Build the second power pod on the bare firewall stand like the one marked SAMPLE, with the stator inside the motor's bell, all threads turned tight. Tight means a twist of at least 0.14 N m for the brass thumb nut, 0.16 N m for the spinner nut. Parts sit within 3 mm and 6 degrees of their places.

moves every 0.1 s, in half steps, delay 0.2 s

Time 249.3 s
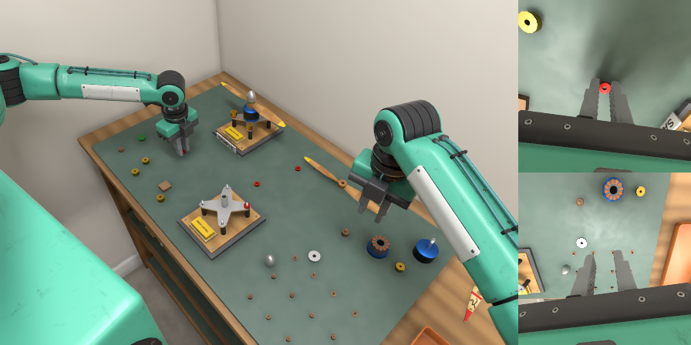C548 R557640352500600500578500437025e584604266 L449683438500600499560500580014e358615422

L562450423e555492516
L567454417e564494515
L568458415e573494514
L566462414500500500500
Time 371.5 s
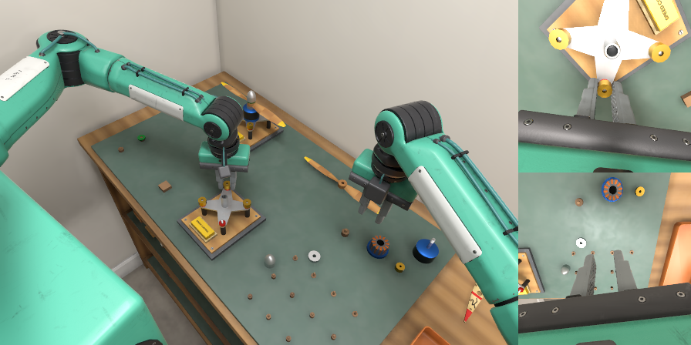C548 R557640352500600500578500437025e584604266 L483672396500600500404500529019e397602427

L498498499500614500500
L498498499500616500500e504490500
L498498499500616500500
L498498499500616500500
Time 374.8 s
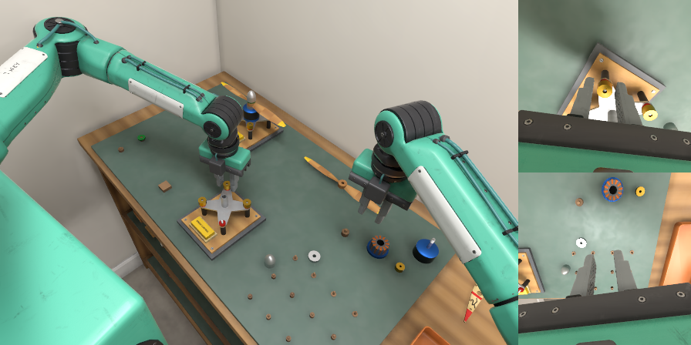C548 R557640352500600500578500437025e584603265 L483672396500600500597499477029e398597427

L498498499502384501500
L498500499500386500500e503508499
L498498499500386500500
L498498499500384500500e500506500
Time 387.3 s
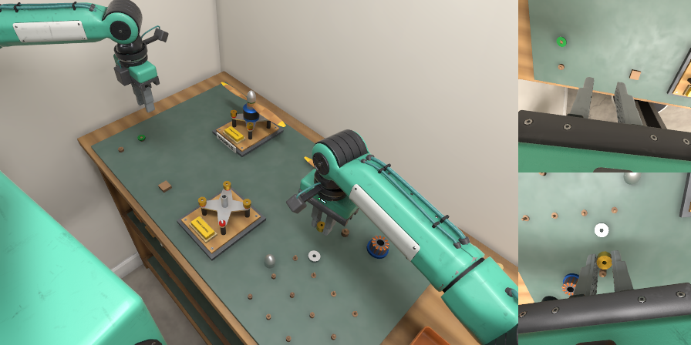C548 R532660360500600500417500556019e580608281 L432640434500600500570500428029e340585416

R393496519499418502500
R393498519500418500500
R393502519502418501500e458498582
R396504518502418501500
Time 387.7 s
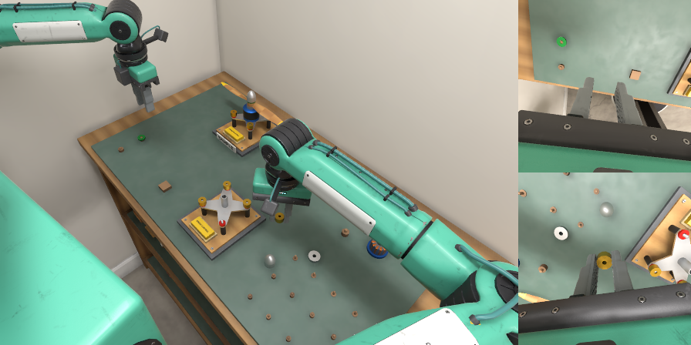C548 R509659364500600500400500499019e573609298 L431640434500600500570500428029e340585416

R398512517502426501500
R404520515499436502500
R428524511499452502500
R457524506500468500500
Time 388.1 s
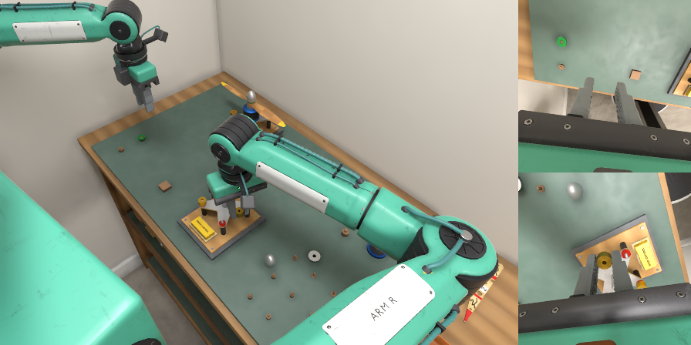C548 R488662368500600500415500448019e563610314 L431640434500600500570500428029e340585416

R482516500502484501500
hold
hold
R502498496500500500500
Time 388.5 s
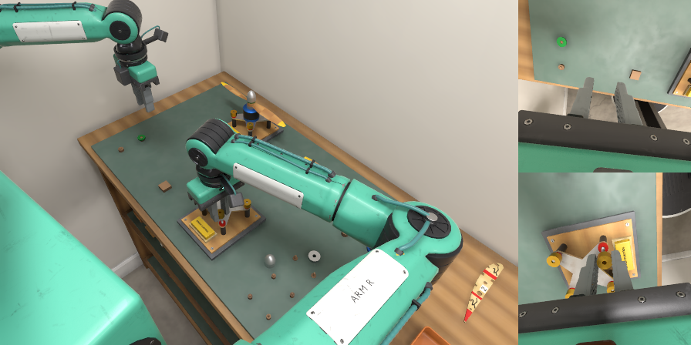C548 R482665369500600500424500435019e559611318 L431640434500600500570500428029e340585416

hold
R501500498
R501508498
R503518499
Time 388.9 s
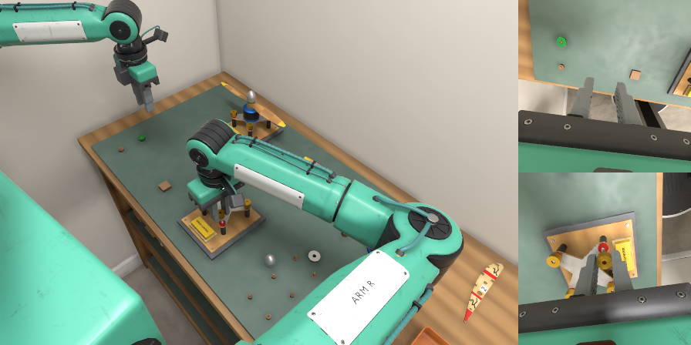C548 R482666369500600500424500435019e559611318 L431640434501600500570500428029e340585416

R504520497
R502516496
R499512497
R499510497
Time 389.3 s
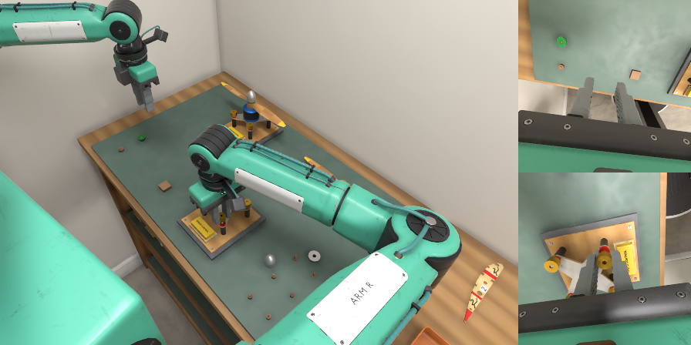C548 R482669369500600500424500435019e559614317 L431640434501600500570500428029e340585416

R501510498
R501508498
hold
hold
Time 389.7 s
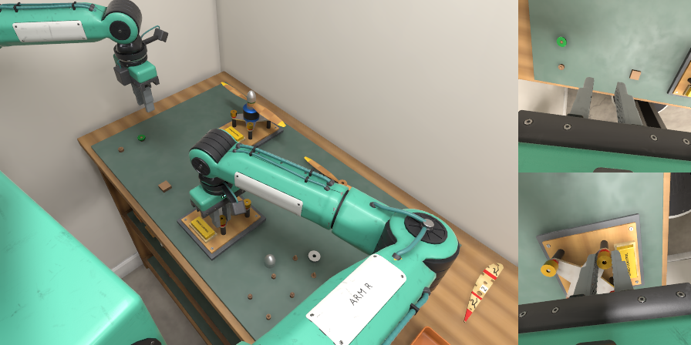C548 R482672370500600500424500435019e559615317 L431640434501600500570500428029e340585416

hold
R499500497500546500500
R501500498500594500500
R501500498502616501500
R501500498501618498500
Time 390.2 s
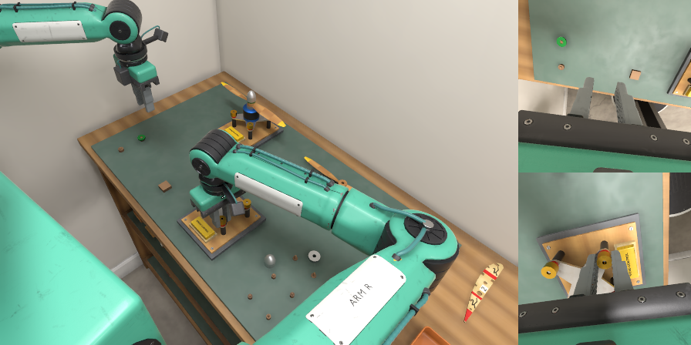C548 R483672370500600500412500452019e559617317 L431640434501600500570500428029e340585416

R501500498501618498500
R501500498500618500500
R500500496500618500500e495522496
R500500496501618498500
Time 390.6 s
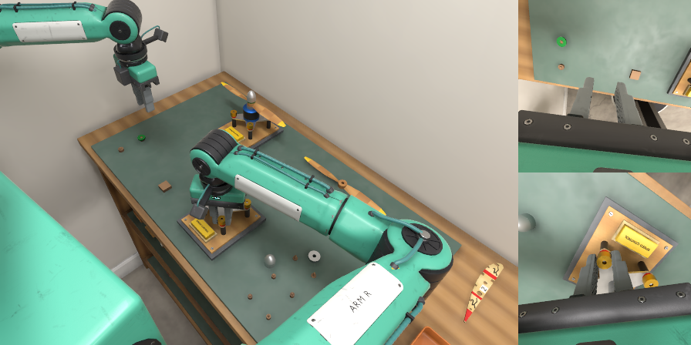C548 R483672370500600500406500533019e558622316 L431640434501600500570500428029e340585416

R500500496501616498500
R500500496500616500500
R499500497500618500500
R499500497500618500500
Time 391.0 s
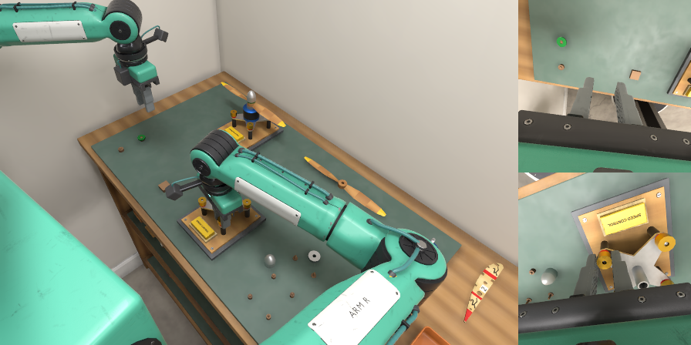C548 R483672369500600500461500592019e557627315 L431640434501600500570500428029e340585416

R497500496500618500500e496512498
R497500496500618500500e502498501
R497500496500616500500
R497500496500616500500e503498499
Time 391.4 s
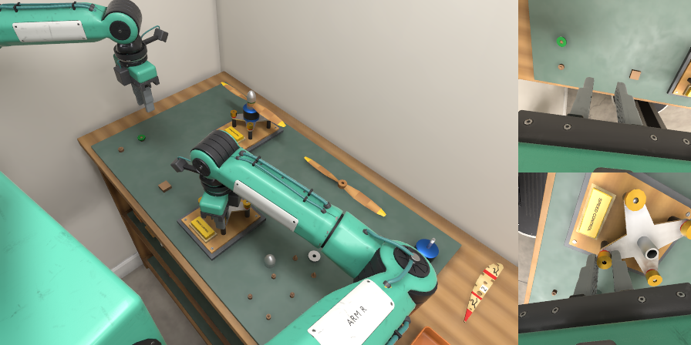C548 R483672369500600500543500590019e556630314 L432640434500600500570500428029e340585416

R497500496500616500500e502496501
R497500496500618500500
R497500496500618500500e500500500
R497500496500618500500
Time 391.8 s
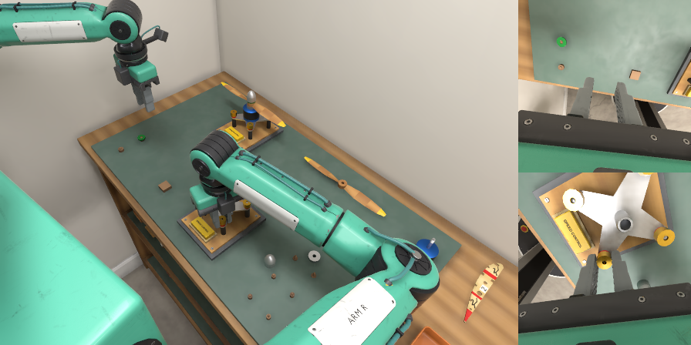C548 R483672369500600500596500529019e556631314 L431640434501600500570500428029e340586416

R496500498500616500500e497502501
R498500499501616498500e501494503
R498498499501616498500
R498498499500618500500e499498502
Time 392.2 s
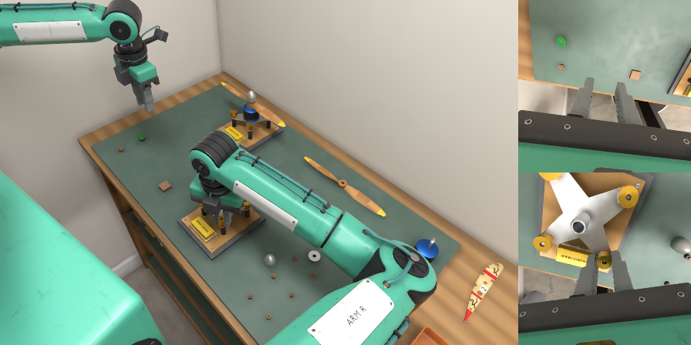C548 R483672369500600500585500448019e556630314 L432640434500600500570500428029e340585416

R498498499502618501500e504490502
R498498499500610500510
R499498497500570500500
R499500497500528500500
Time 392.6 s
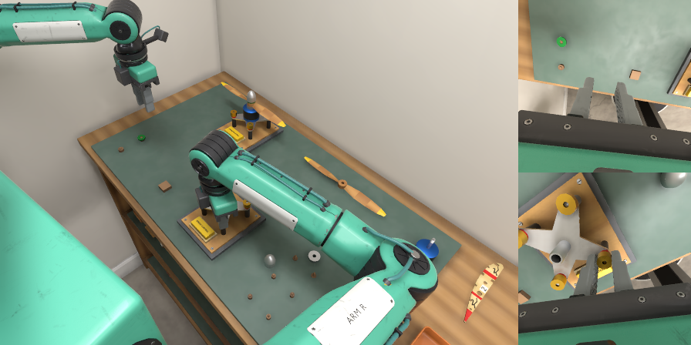C548 R482672369500600500518500402020e556630315 L431640434500600500570500428029e340585416

hold
hold
R502498496
hold
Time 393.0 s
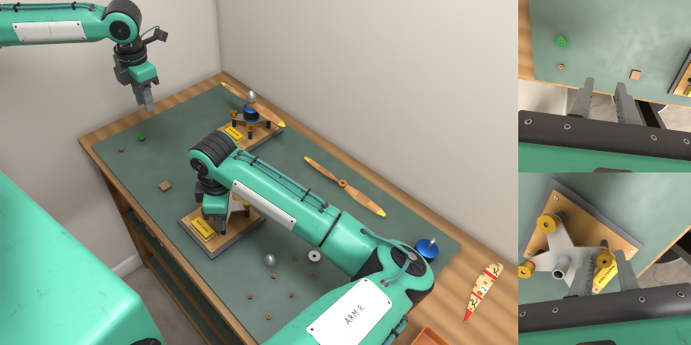C548 R482672369500600500497500400029e555632314 L431640434501600500570500428029e340585416

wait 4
R502498496
hold
hold
hold
R501498498502454501500
R501498498502408501500
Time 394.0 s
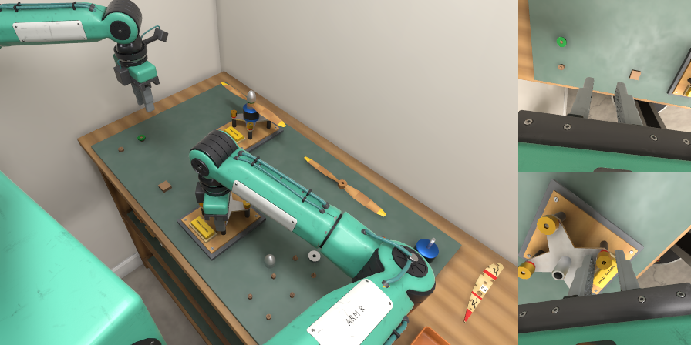C548 R482672369500600500497500400029e555631314 L431640434501600500570500428029e340585416

R501498498500386500500e510466507
R501498498500386500500
R501498498500386500500
R500500496500386500500
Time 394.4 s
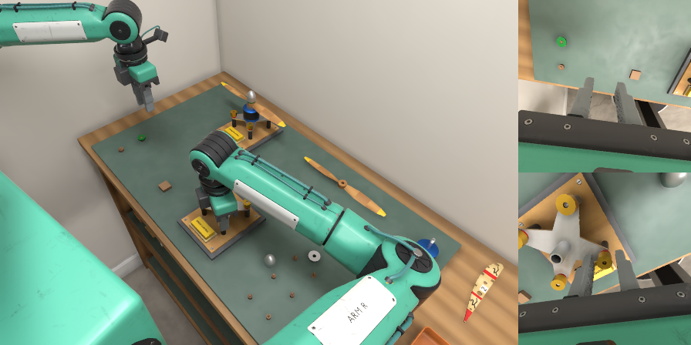C548 R483672369500600500556500417029e557626315 L431640434500600500570500428029e340585416

R499498497500384500500e506470505
R502498496500384500500
R501498498500386500500
R502500496500386500500
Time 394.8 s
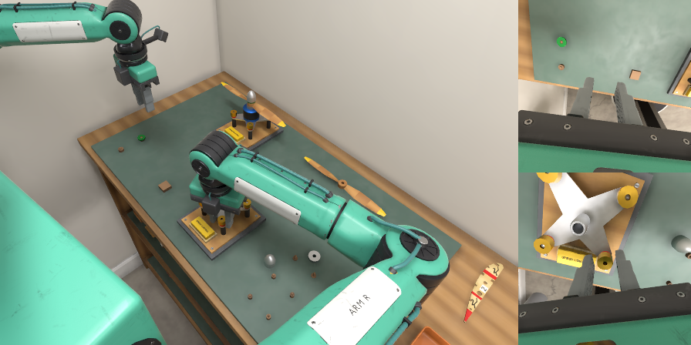C548 R483672369500600500599500485029e558620316 L431640434501600500570500428029e340585416

R501498498500384500500
R500498496500386500500e501472507
R500498496500386500500
R501498498500384500500
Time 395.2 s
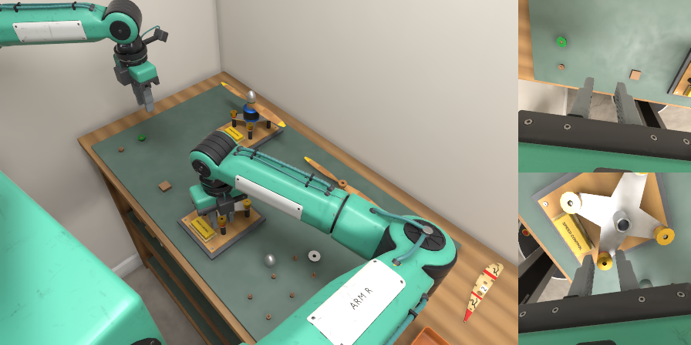C548 R483672369500600500579500562029e559615317 L431640434500600500570500428029e340585416

R501498498500384500500
R501498498499386502500
R500498496500386500500
R502498496500386500500e500478504
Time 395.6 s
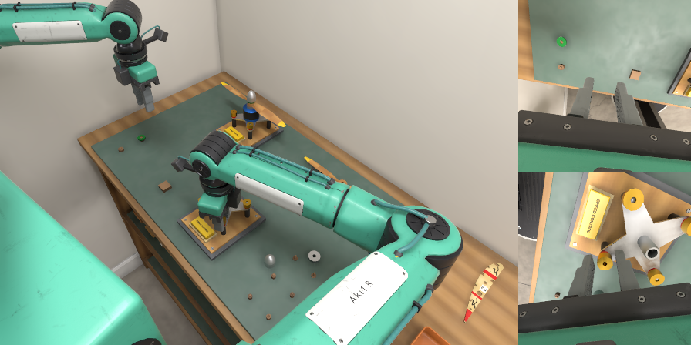C548 R483672369500600500508500600029e559611318 L431640434501600500570500428029e340585416

R501498498500384500500
R501498498500386500500
R499500497500384500500
R501498498500384500500
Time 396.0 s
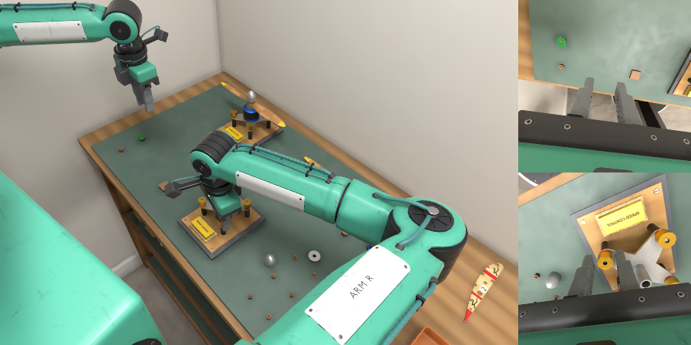C548 R483672369500600500433500574029e559607318 L431640434501600500570500428029e340585416

R501498498499386502500e502484501
R502498496499386502500
R500498496500384500500
R500498496502392501471
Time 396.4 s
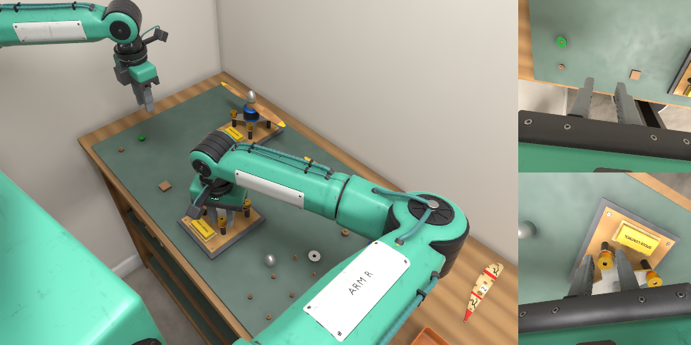C548 R483672369500600500400500501029e559604319 L431640434501600500570500428029e340585416

R501498498502432501500
R501498498500472500500
hold
hold
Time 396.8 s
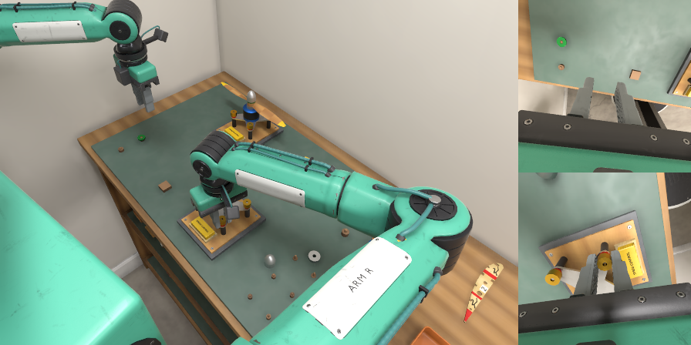C548 R483672369500600500418500443018e559603319 L431640434501600500570500428029e340585416

hold
R501498498500546500500e500502500
R501498498500592500500
R501498498500614500500
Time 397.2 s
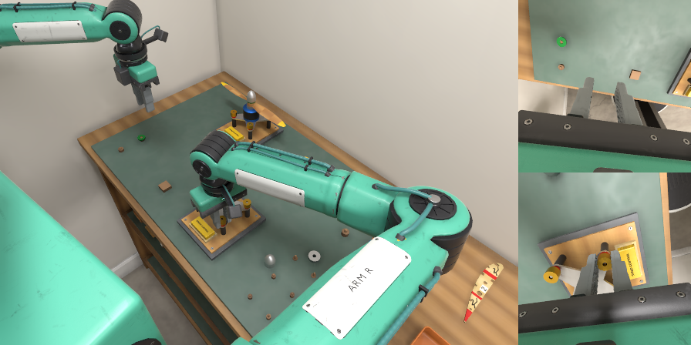C548 R483672369500600500417500444018e559603319 L431640434501600500570500428029e340585416

R501498498500616500500e501510498
R501498498500616500500
R501498498501616498500
R503498499501616498500
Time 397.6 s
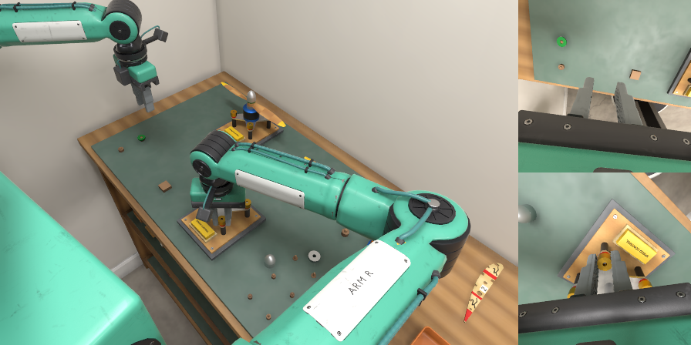C548 R483672369500600500402500521018e559605319 L431640434501600500570500428029e340585416

R504498497501614498500
R504498497501614498500
R504498497501616498500e498514499
R504498497500616500500
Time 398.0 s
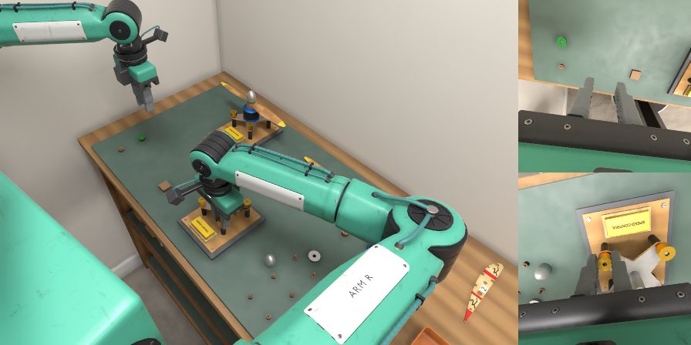C548 R482672369500600500449500586018e560610318 L431640434501600500570500428029e340585416

R504498497500616500500
R504498497501614498500
R504498497499616497500e498514499
R503498495498616499500
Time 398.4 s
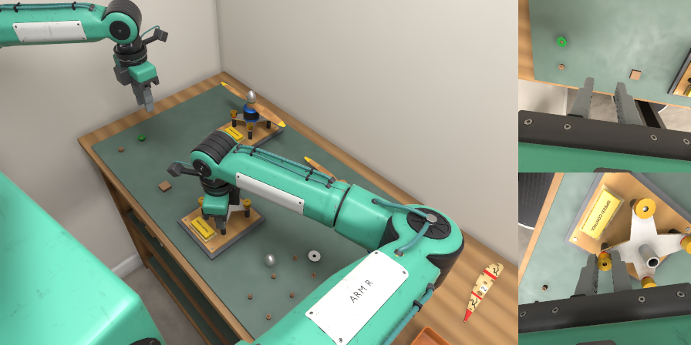C548 R482672369499600500529500596018e559614317 L431640434501600500570500428029e340585416

R503498495500616500500
R503498495500614500500
R503498495498614499500
R503498495498614499500e494520499
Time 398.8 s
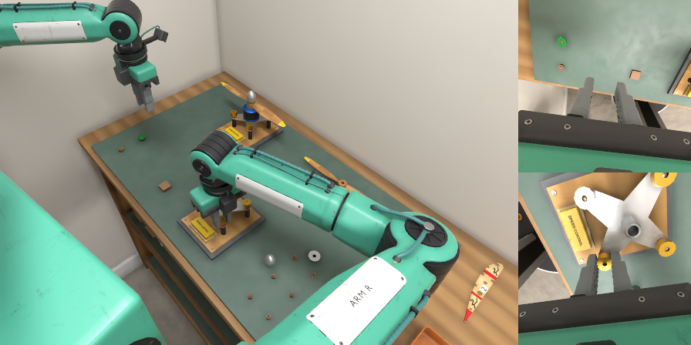C548 R483672370500600501590500544018e559618316 L431640434501600500570500428029e340585416

R501498494500616500500
R501498494500616500500
R501498494500614500500
R500498496500614500500e492524498
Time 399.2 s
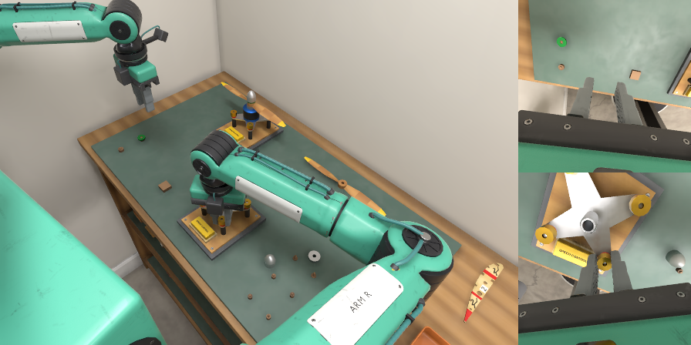C548 R483672370500600501593500464018e558623315 L431640434501600500570500428029e340585416

R500498496500614500500
R500496496500616500500
R500496496500608500511
R500496496500568500500
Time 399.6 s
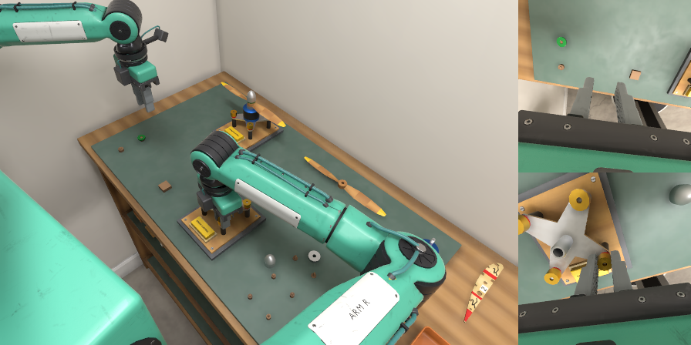C548 R483672369500600501537501407018e557629314 L431640434501600500570500428029e340585416

R499496497500528500500
R499500497
hold
hold
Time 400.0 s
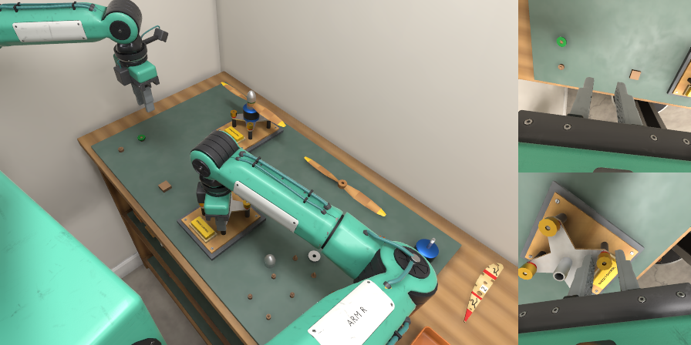C548 R483672369500600501496501400029e556631314 L431640434501600500570500428029e340585416

hold
R500498496500454500500e504480506
R500498496500408500500
R501496498500386500500
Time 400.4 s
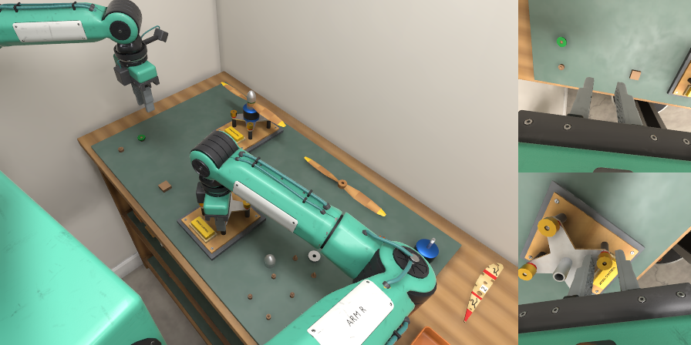C548 R483672369500600500498500400029e556630314 L431640434501600500570500428029e340585416

R501498498500384500500
R501498498500384500500
R500500496500386500500e506470505
R499498497500386500500
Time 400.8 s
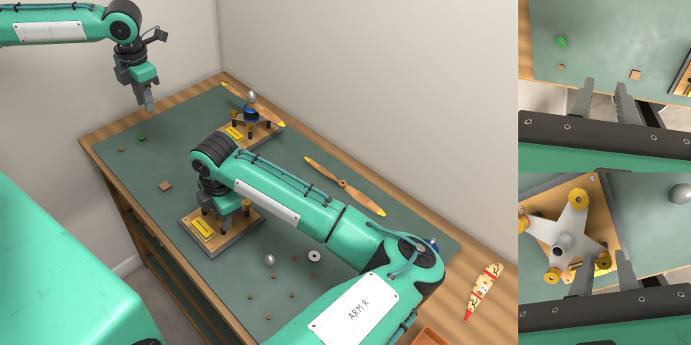C548 R483672369500600501571500430029e558624315 L431640434501600500570500428029e340585416

R501498498500384500500
R501498498499384502500
R502498496500384500500
R501498498500386500500e501472507
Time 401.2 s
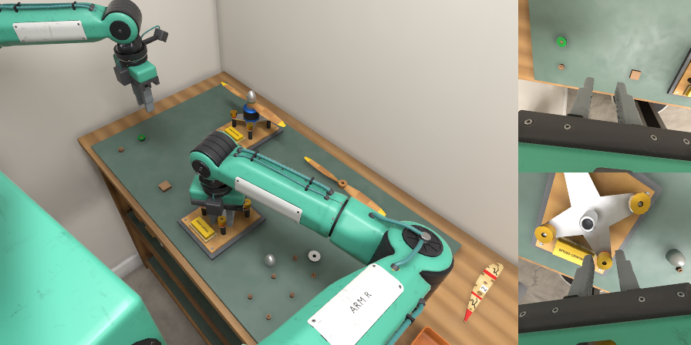C548 R483672369500600500600500504029e559619316 L431640434501600500570500428029e340585416

R500498496500386500500
R499498497500384500500
R500498496500384500500
R501498498500386500500
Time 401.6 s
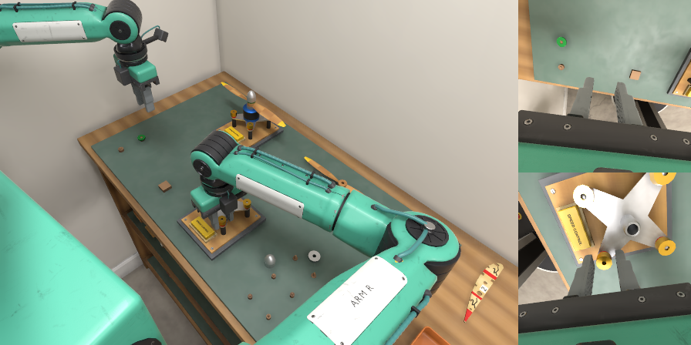C548 R483672369500600500565500576029e559614317 L431640434501600500570500428029e340585416

R501498498500386500500
R501498498500384500500e499476506
R500498496500384500500
R499498497500386500500
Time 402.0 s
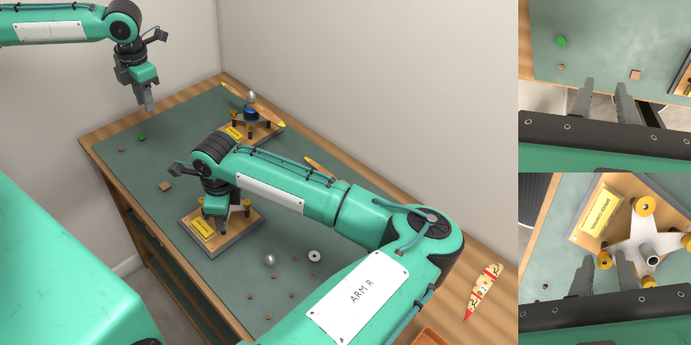C548 R483672369500600500488500599029e559610318 L431640434500600500570500428029e340585416

R500500496500386500500
R501498498500384500500
R501498498501384503500
R501498498499386502500e502484501
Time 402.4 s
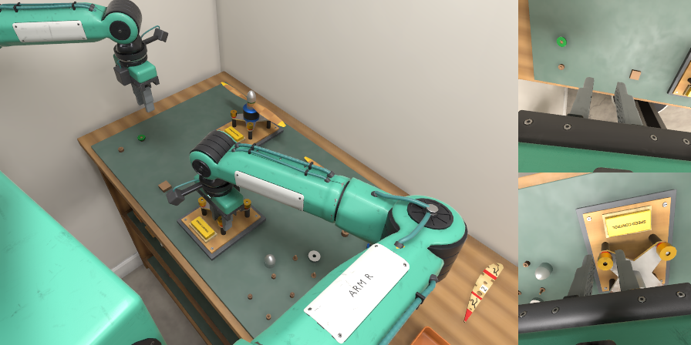C548 R483672369500600500419500559029e559607318 L431640434501600500570500428029e340585416

R502498496500386500500
R499498497500384500500
R499498497500392500500
R501498498500432500500
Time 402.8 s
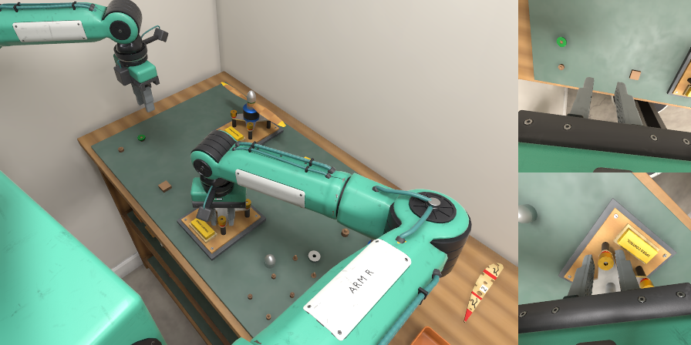C548 R483672369500600500402500480029e559604319 L431640434501600500570500428029e340585416

R502498496500472500500
hold
R502500496502500501471
hold
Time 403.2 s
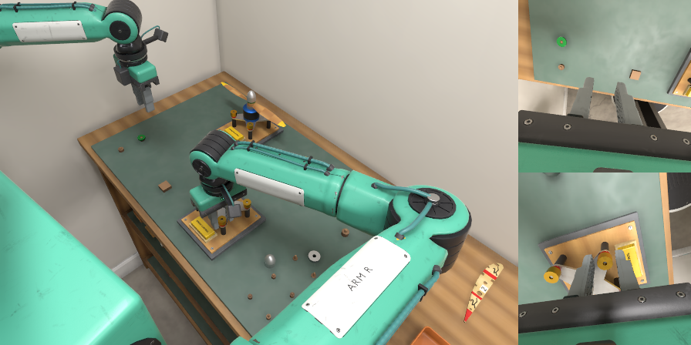C548 R483672369500600500418500442029e559603319 L431640434501600500570500428029e340585416

hold
R501498498
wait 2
R501498498500546500500e499496502
R501498498500592500500
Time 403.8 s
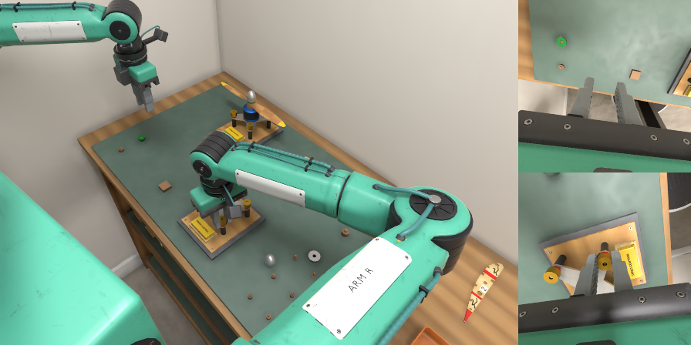C548 R483672369500600500418500442019e559603319 L431640434501600500570500428029e340585416

R501498498500614500500
R501498498500616500500
R501498498500616500500
R503498499500616500500
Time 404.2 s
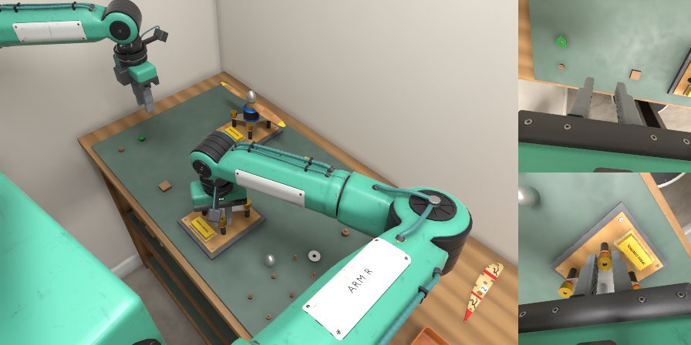C548 R483672369500600500400500501019e560605319 L431640434501600500570500428029e340585416

R503498499501616498500e497510501
R504498497501616498500
R504498497501616498500
R504498497500616500500
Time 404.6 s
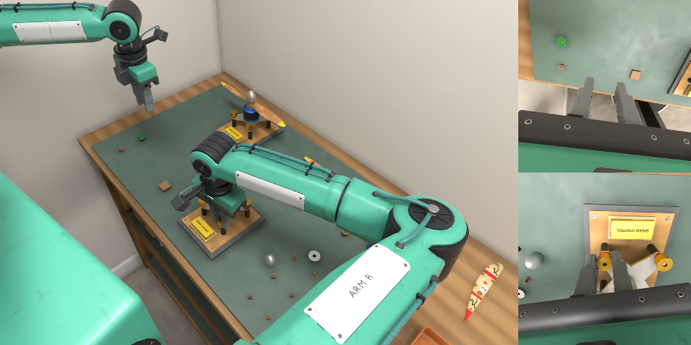C548 R482672369500600500433500574019e560608318 L431640434501600500570500428029e340585416

R504498497500614500500
R504498497501614498500e498514499
R504498497499616497500
R504498497498616499500
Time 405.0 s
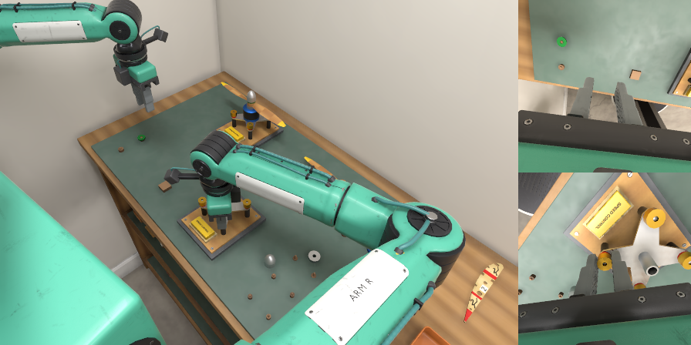C548 R482672369499600500508500600019e560612317 L431640434501600500570500428029e340585416

R503498495500616500500
R503498495500616500500e497520496
R503498495500616500500
R502498496500616500500
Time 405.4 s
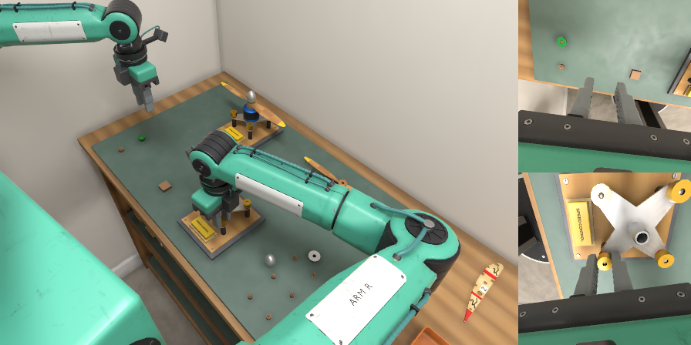C548 R483672369500600500579500562019e559616317 L431640434501600500570500428029e340585416

R502498496500616500500
R502498496500616500500e495522497
R502498496500616500500
R502496496500614500500
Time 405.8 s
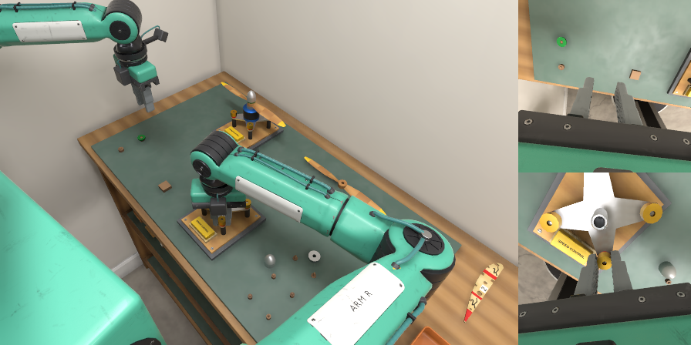C548 R483672369500600500599500484018e559621316 L431640434501600500570500428029e340585416

R502496496500614500500
R502496496500616500500e492524498
R502496496500616500500
R502496496500608500511
